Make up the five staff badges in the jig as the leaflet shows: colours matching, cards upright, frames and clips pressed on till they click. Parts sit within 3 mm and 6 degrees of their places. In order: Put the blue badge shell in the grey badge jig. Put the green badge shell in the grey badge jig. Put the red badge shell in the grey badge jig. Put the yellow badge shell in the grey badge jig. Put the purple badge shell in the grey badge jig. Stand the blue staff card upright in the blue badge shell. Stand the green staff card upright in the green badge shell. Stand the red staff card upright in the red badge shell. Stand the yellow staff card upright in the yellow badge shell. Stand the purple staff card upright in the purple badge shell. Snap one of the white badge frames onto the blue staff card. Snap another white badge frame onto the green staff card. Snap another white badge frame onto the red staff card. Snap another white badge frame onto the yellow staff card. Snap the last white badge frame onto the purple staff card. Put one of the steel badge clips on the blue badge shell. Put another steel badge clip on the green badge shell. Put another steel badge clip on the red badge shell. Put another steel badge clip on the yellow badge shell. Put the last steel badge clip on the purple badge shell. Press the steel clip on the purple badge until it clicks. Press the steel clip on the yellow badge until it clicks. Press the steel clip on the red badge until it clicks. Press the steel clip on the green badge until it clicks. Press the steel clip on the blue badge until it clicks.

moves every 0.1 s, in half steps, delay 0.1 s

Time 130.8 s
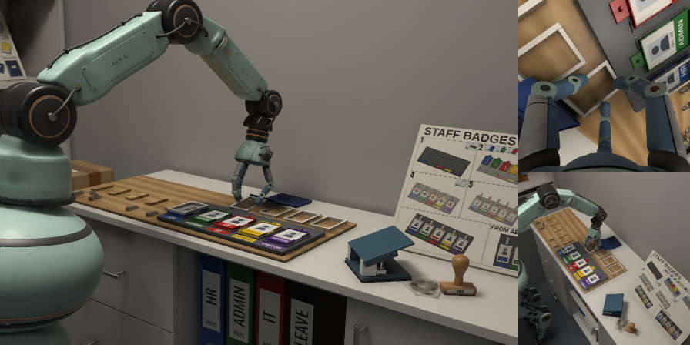C513 R492604635482595476402485514048t500465647i522513644m471520646e451493602

R472462465
R459468448498502499500
R447486433498504499500t500508498i496498499m508493498
R440496424500504500500t500506499i495497499m506496499
R440500424500504500500t500497501i504502502m496502502
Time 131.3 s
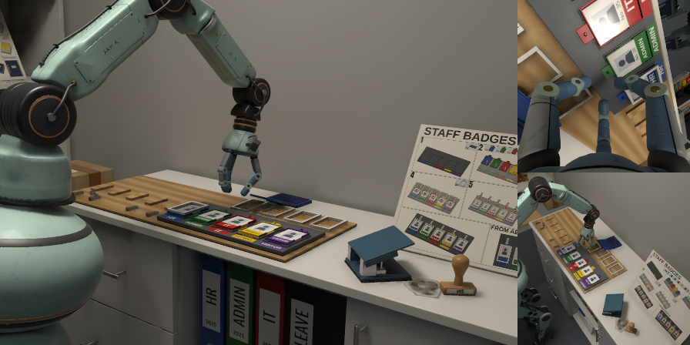C513 R481598621482595476402486516034t500473645i521512644m479512644e443477593

R454500444t500496502i506503503m494503503
R479500476
R497500497
hold
R502500501500500500500t500497500i504502500m497502500
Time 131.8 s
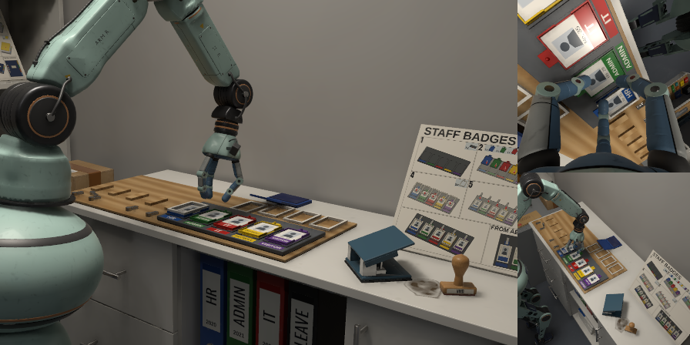C513 R474598612482595476403486517043t500470646i525515647m474514647e441473590

R510498514t500489500i510506500m490506500
R524498534
R540500554
R551502567499500502500
R553504572
